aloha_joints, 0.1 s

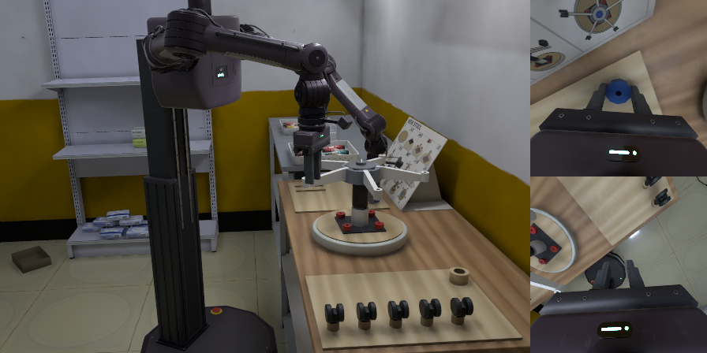R joints 106 46 -115 93 -75 10 140, 518 -258 310, 1 1 -100, -7 -100 -1, 29. L joints 69 37 -127 48 -40 17 -69, 513 413 24, 0 0 -100, -6 -100 0, 44. Torso joints 849. Base. Camera 938 -1384 693, -42 86 -30, 90 43 -3
[1.208, 0.648, -2.216, 0.830, -0.697, 0.291, -1.207, 0.40, 1.845, 0.800, -2.012, 1.624, -1.307, 0.172, 2.450, 0.27, 0.849, 0.000, 0.000, 0.000]

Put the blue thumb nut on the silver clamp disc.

[1.263, 0.695, -2.213, 0.914, -0.729, 0.262, -1.208, 0.31, 1.845, 0.801, -2.011, 1.626, -1.307, 0.172, 2.451, 0.27, 0.849, 0.000, 0.000, 0.000]
